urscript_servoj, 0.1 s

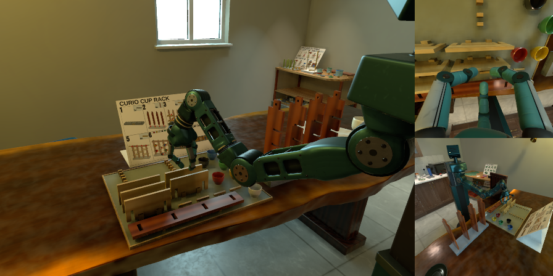R joints -32 54 80 18 -106 146, 540 300 132, 4 -17 -98, -28 -95 15, 27, tips 0 -22 152, 19 11 152, -19 11 152. Torso joints 528. Base. Camera -318 462 605, 89 -24 -39, -25 -97 2
servoj([-0.5639, 0.9467, 1.3984, 0.3095, -1.8567, 2.5480])
rq_move(208)
set_thumb([0.000, -0.022, 0.152])
set_index([0.019, 0.011, 0.152])
set_middle([-0.019, 0.011, 0.152])
set_torso([0.528])
set_base([0.000, 0.000, 0.0000])

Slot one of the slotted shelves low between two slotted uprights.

servoj([-0.5590, 0.8999, 1.3925, 0.3075, -1.8063, 2.5274])
set_index([0.019, 0.012, 0.152])
set_middle([-0.019, 0.011, 0.153])
set_base([0.000, 0.000, 0.0001])
